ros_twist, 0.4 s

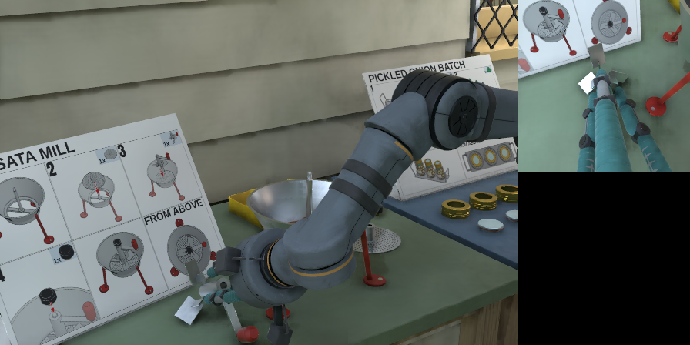R 352 604 73, 84 0 -54, 31 -81 49, 32. Base. Camera -533 1088 616, 80 -50 -34, -53 -85 0

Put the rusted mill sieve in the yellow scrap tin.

twist: {linear: {x: -0.095, y: -0.003, z: 0.081}, angular: {x: -0.02, y: 0.09, z: 0.01}}
gripper: {position: 0.042}
cmd_vel: {linear: {x: 0.000, y: 0.000}, angular: {z: 0.000}}
